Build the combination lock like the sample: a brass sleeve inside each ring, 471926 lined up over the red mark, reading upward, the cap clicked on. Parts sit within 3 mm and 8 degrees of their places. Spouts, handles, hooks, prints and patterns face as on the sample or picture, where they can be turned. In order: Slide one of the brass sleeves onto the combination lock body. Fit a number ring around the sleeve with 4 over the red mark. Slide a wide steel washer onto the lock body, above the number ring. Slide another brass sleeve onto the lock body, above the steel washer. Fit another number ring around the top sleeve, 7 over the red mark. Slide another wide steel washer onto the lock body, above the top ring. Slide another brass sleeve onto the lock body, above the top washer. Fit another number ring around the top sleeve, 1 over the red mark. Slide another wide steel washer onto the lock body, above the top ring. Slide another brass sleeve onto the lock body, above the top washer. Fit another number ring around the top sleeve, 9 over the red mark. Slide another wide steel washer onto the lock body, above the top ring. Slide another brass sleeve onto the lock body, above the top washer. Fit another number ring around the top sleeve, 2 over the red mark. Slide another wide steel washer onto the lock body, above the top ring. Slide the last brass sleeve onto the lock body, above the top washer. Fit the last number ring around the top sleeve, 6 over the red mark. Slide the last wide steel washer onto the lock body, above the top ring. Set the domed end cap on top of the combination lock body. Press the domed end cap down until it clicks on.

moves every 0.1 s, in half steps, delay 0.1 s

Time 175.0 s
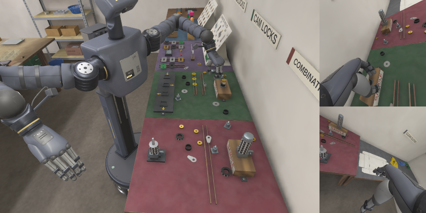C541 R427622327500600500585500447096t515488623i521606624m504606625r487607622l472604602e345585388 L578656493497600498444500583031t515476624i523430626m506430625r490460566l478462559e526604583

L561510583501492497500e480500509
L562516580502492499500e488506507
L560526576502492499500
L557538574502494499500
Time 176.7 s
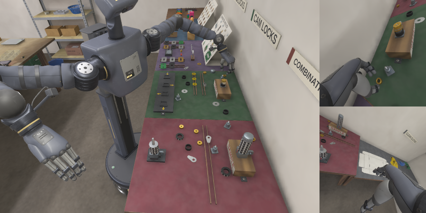C541 R427622327500600500585500447096t515488623i521606624m504606625r487607622l472604602e345585388 L611680537500600500433500574031t515476624i523430626m506430625r490460566l478462559e527606582

L499526498
L500528500
L501524502
L500520500
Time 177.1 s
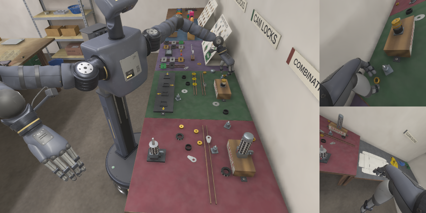C541 R427622327500600500585500447096t515488623i521606624m504606625r487607622l472604602e345585388 L611684537500600500433500574031t515476624i523430626m506430625r490460566l478462559e528606581

L500514500
hold
hold
L500502500t500496500i500505500m500504500
